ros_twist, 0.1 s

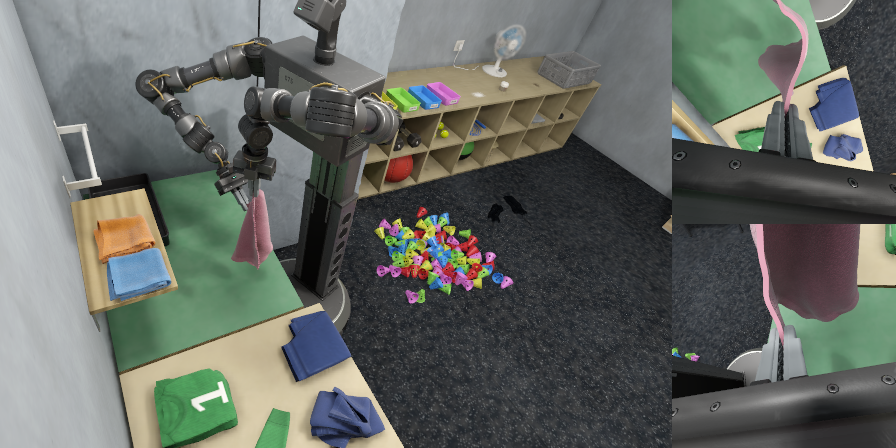R 330 -36 1034, 4 78 -63, 100 -5 0, 3. L 409 90 1229, 0 0 -100, -50 86 0, 2. Base. Camera 1062 803 2058, -61 -39 -69, -64 75 15

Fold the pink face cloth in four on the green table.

right_twist: {linear: {x: 0.013, y: -0.055, z: 0.022}, angular: {x: -0.29, y: 0.02, z: -0.06}}
right_gripper: {position: 0.000}
left_twist: {linear: {x: -0.004, y: 0.038, z: -0.030}, angular: {x: 0.00, y: -0.01, z: 0.41}}
left_gripper: {position: 0.000}
cmd_vel: {linear: {x: 0.000, y: 0.000}, angular: {z: 0.00}}
